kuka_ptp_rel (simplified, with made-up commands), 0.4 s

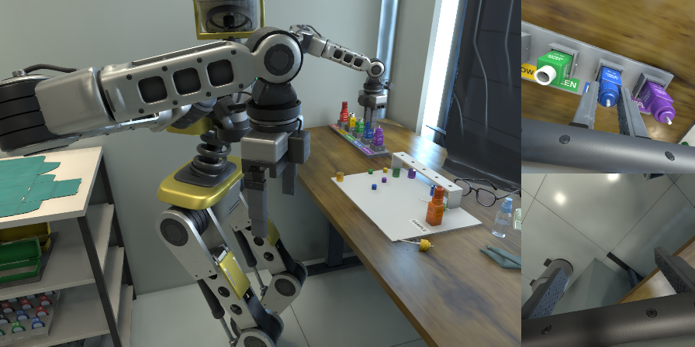R joints 33 101 -15 128 -71 99 -145, 282 -370 287, 0 0 -100, 0 100 0, 110. L joints 57 98 -79 83 97 -68 -153, 289 612 91, 0 0 -100, 67 -74 0, 24. Torso joints 386. Base. Camera 451 -810 569, -36 82 -44, 92 38 -3

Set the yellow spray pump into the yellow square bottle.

R: PTP_REL {A1 0.06, A2 0.08, A3 -0.12, A4 0.01, A5 0.02, A6 -0.08, A7 -0.05}
L: PTP_REL {A1 0.35, A2 0.49, A3 0.72, A4 0.45, A5 -0.12, A6 -1.01, A7 0.17}
L: GRIP(37.1)
